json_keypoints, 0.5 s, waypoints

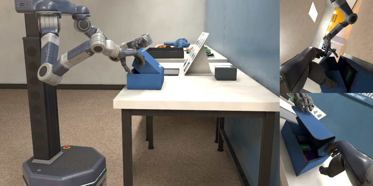R 551 -253 892, 33 34 -88, 62 63 47, 47, tips 15 16 124, 21 79 126, 4 78 125, -12 78 121, -27 81 109. L 515 -16 937, 34 -71 -62, 43 70 -57, 96, tips 15 9 123, 21 -98 126, 4 -106 126, -12 -107 122, -28 -103 103. Base. Camera 926 -1693 1090, -23 95 -21, 97 23 -1
{"right": {"points": [511.5, -293.2, 998.0, 530.1, -273.9, 876.3, 571.5, -231.4, 907.9], "thumb": [15.2, 15.9, 124.2], "index": [20.5, 78.5, 125.6], "middle": [4.2, 77.8, 125.4], "ring": [-12.2, 78.2, 121.5], "little": [-27.5, 80.6, 108.9]}, "left": {"points": [474.8, 68.8, 1011.8, 540.1, 24.7, 904.4, 490.8, -56.8, 970.4], "thumb": [15.4, 8.9, 123.3], "index": [20.9, -98.0, 126.1], "middle": [3.9, -106.0, 125.7], "ring": [-12.4, -106.9, 121.7], "little": [-27.9, -103.4, 102.8]}, "base": [0.0, 0.0, 0.000]}

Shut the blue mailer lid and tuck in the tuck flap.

{"right": {"points": [511.7, -292.8, 997.9, 530.2, -273.7, 876.1, 571.8, -231.0, 907.8], "thumb": [15.5, 16.0, 124.3], "index": [21.5, 78.5, 125.6], "middle": [3.4, 78.1, 125.4], "ring": [-12.3, 78.8, 121.5], "little": [-27.4, 80.4, 109.0]}, "left": {"points": [475.4, 68.8, 1011.0, 540.0, 23.3, 904.7, 492.3, -55.5, 968.5], "thumb": [16.0, 7.8, 122.9], "index": [19.9, -91.8, 127.0], "middle": [3.9, -105.9, 125.6], "ring": [-12.6, -106.8, 121.9], "little": [-28.0, -105.0, 101.7]}}
